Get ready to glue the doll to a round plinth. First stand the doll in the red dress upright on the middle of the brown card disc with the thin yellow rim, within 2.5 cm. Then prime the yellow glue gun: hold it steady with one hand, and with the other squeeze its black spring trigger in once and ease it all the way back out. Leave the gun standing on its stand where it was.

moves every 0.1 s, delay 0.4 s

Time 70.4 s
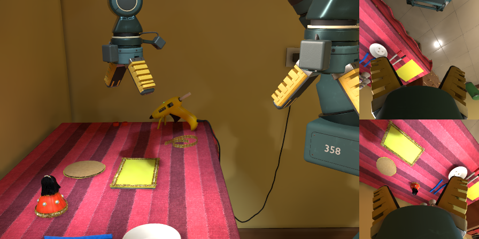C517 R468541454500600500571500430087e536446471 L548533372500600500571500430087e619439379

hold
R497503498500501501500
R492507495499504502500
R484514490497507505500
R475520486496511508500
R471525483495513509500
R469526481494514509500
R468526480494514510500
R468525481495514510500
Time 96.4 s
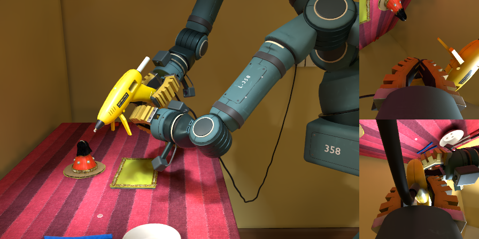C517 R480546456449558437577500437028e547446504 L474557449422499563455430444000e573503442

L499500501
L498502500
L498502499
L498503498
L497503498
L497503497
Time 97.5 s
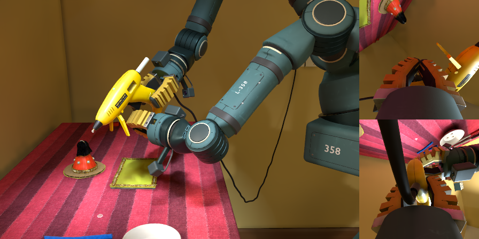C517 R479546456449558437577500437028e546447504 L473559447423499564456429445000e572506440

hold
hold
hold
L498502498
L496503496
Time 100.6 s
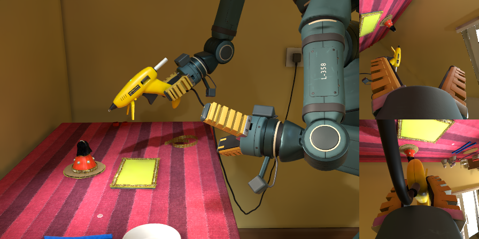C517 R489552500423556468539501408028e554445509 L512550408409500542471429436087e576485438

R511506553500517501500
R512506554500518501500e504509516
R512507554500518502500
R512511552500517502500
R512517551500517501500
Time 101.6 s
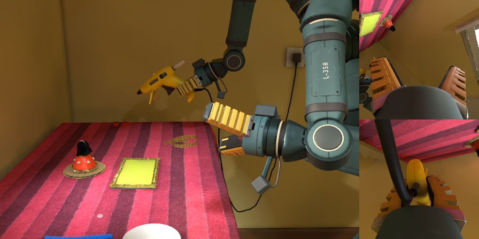C517 R500561556417552520477500403028e555455525 L513550408409500542471429436087e576485437

R501532507501504500500e495530517
R500522503500502500500
R501513501500502500500
R500506500
hold
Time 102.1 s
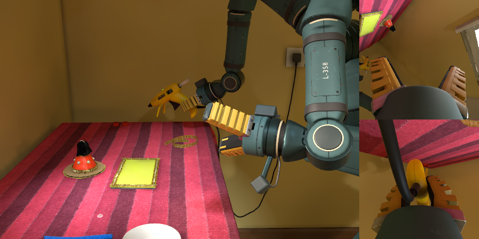C517 R504580572422551537457500410028e550473538 L513550408409500542471429436087e576485437

hold
hold
hold
hold
hold
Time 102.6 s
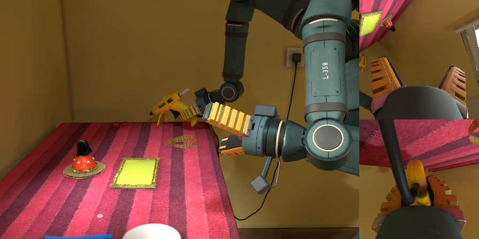C517 R504587573424551539454500411028e549479541 L512550408409500542471429436087e576485437

hold
hold
hold
hold
hold
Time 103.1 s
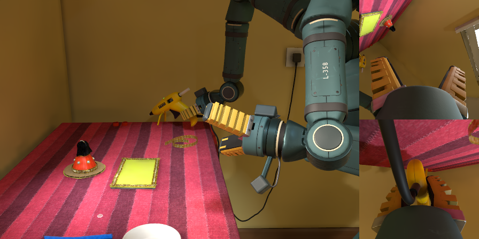C517 R504587573424551539454500411028e549479541 L513550408409500542471429436087e576485437

hold
hold
hold
hold
hold
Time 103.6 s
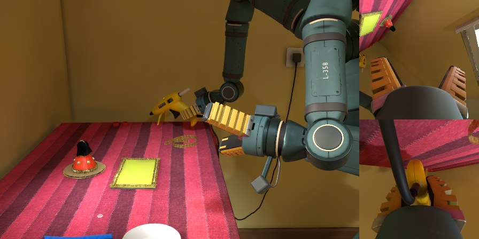C517 R504587573424551539454500411028e549479541 L513550408409500542471429436087e576485437

hold
R500502500500500501500
R500505500
R500507501501500501500
R500508501501500501500
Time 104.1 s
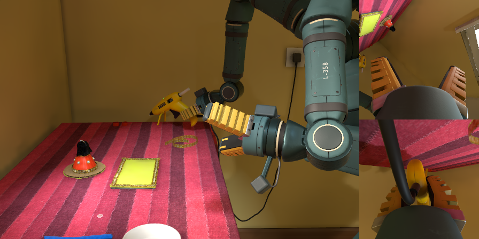C517 R504587573424551539454500411028e549479541 L513550408409500542471429436087e576485437

R501507500
R500506500500500501529
R500504500
hold
hold
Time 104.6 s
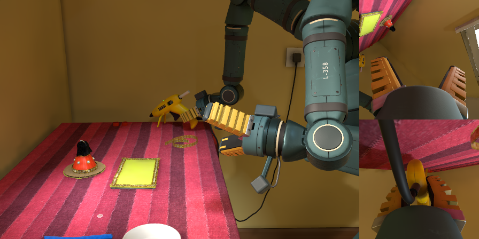C517 R504590573423550540454500411028e549482542 L513550408409500542471429436087e576485437

hold
hold
hold
hold
hold
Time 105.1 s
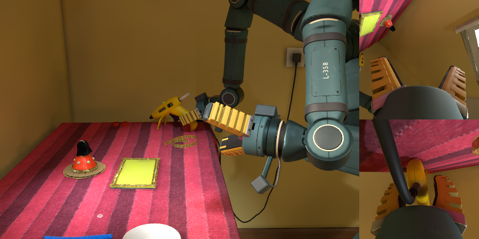C517 R504592573423550540454500411056e549484543 L513550408409500542471429436087e576485437

hold
hold
hold
hold
R506497497
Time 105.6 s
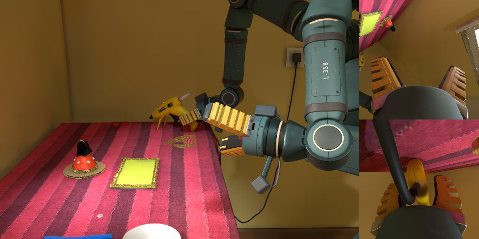C517 R504592573423550540454500411056e549484543 L513550408409500542471429436087e576485437

R513492493
R523484488
R530478485500500500513
R533472483e509472488
R532470484500500500527e506471484
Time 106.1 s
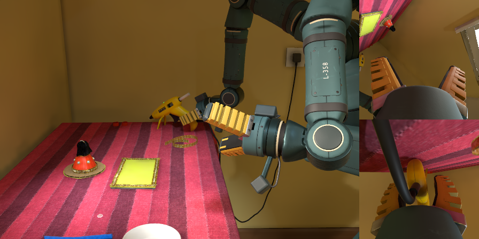C517 R504592572423550539454500411056e549483543 L513550408409500542471429436087e576485437

R527470485
R523473488500500500512e506475485
R516481492e504483489
R509489495
R504495498
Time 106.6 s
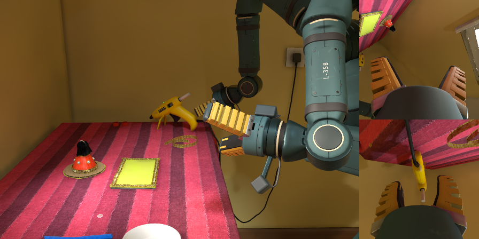C517 R519580565423550540454500411074e553471538 L513550408409500542471429436087e576485437

hold
R500500500
hold
hold
hold
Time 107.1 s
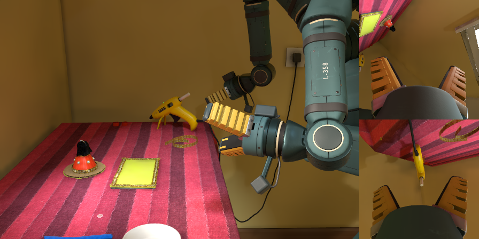C517 R527571561423550540454500411087e555463533 L513550408409500542471429436087e576485437

hold
hold
hold
hold
hold
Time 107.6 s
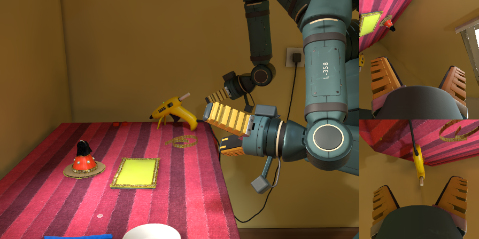C517 R527571561423550540454500411087e555463533 L513550408409500542471429436087e576485437

hold
hold
hold
